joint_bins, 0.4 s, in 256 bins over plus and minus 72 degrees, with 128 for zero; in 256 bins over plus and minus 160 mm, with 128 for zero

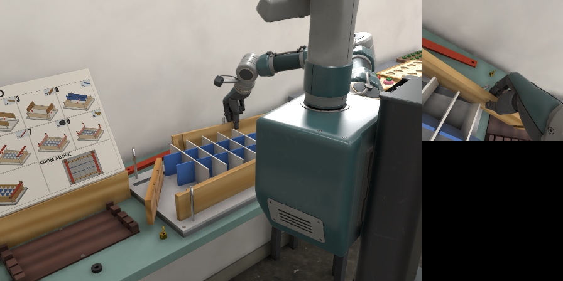R joints 108 67 -121 85 79 -55 44, 581 -429 75, -16 7 -99, 91 -37 -17, 10, tips 15 34 126, 21 60 127, 4 60 128, -10 40 66, -22 39 60. Torso joints 649. Base. Camera -253 630 660, 60 -67 -43, -76 -65 -3

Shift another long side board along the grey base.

130 131 128 133 123 129 132 0 128 128 128 128 128 128 128 128 128 128 128 128 128 128 128 128 128 128 128
